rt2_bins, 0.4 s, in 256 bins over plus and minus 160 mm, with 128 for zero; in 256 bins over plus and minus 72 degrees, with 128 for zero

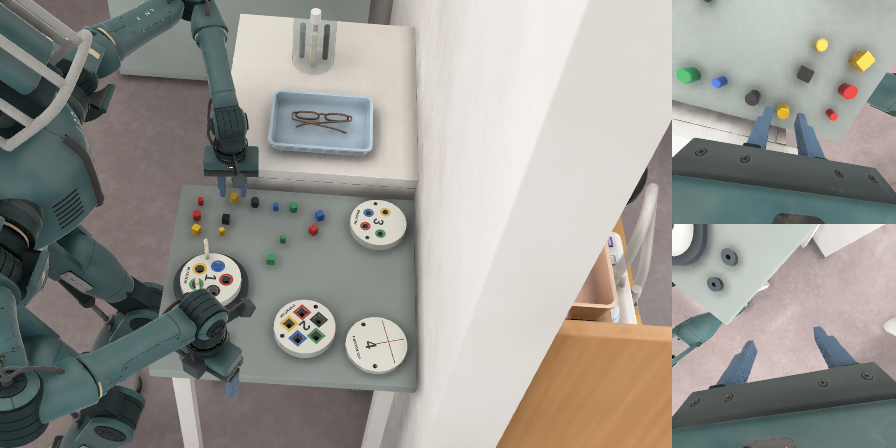R 412 -270 969, 1 1 -100, 91 -42 0, 80. L 355 223 856, 1 0 -100, -99 -15 -1, 32. Base. Camera 616 -941 2347, -2 60 -80, 99 12 7

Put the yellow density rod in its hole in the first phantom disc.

0 128 128 128 128 128 128 69 129 129 120 128 128 128 221 128 128 128
